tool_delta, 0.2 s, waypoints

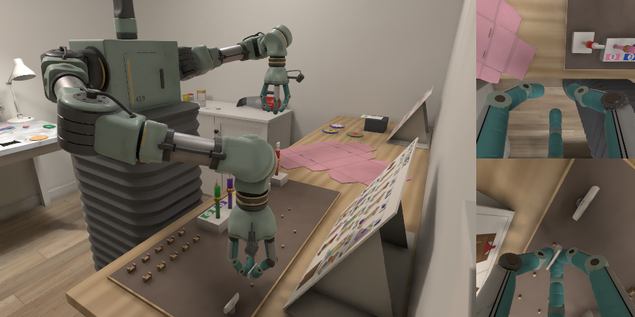R 25 423 489, 0 100 0, -84 0 54, 1, tips 0 -12 146, 6 4 145, -5 4 145. L 135 216 1091, 0 100 0, -5 0 -100, 35, tips 0 26 147, 22 -13 146, -22 -13 146. Base. Camera 1274, 0 35 94, 100 0 0

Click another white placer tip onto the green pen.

R485520454501500500514t500521487i479486483m522486482 L500500500500500500499t500500500i500500500m500501500
